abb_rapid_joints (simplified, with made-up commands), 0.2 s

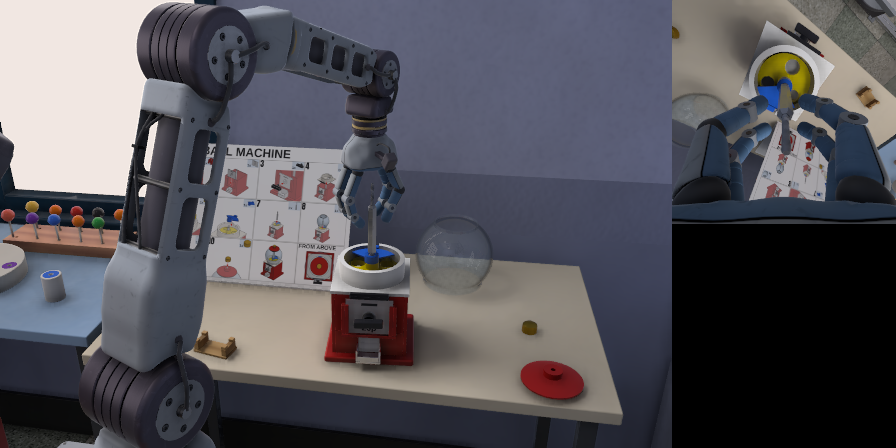R joints 25 14 96 0 71 -150, 776 -213 256, -1 0 -100, -57 82 0, 33, tips 18 -25 146, 18 24 147, -18 24 147, -18 -24 146. Torso joints 271. Base. Camera -308 -373 728, 89 18 -41, 19 -98 -1
MoveAbsJ [24.8,13.8,95.6,-0.1,71.0,-149.8], v10, fine, tool0;
g_MoveTo 33.1;
Set_thumb [18.3,-24.6,146.2];
Set_index [18.4,24.5,147.2];
Set_middle [-18.4,23.8,146.5];
Set_ring [-18.4,-24.0,146.4];
Set_torso [271.0];
Set_base [0.0,0.0,0.0];

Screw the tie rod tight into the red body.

MoveAbsJ [24.6,13.1,96.6,-0.2,70.6,-165.9], v30, fine, tool0;
g_MoveTo 33.2;
Set_thumb [18.3,-24.4,146.2];
Set_index [18.4,24.5,147.1];
Set_middle [-18.4,24.2,146.6];
Set_ring [-18.4,-24.3,146.5];
Set_base [0.0,0.1,0.0];
